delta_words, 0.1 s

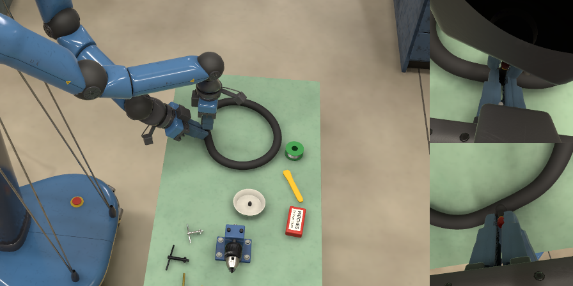R 14 1529 1309, 0 100 0, -10 0 -99, 9. L -4 1566 1306, 75 64 14, 18 0 -98, 8. Base. Camera 1599, 2 78 63, 100 -2 0

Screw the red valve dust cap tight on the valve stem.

R right 0 cw 2 close 2 L right 0 tipaway 0 close 8 B500500500
